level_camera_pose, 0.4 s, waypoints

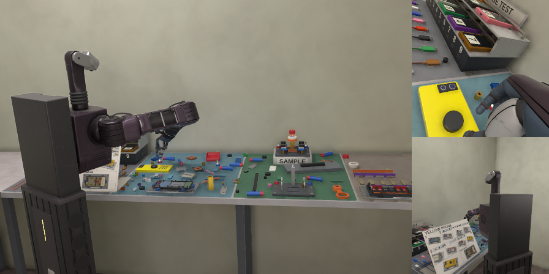R -260 592 1919, -21 97 -11, -46 0 89, 15, tips 13 20 105, 12 59 106, 6 36 62, -8 33 55, -18 33 50. Base. Camera 669, -1 26 97, 100 5 0
R435648730479597489454500589015t500500500i500500500m500500500r500500500l500500500 B500500500

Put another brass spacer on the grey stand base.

R423654750478597490458500591015l500500499
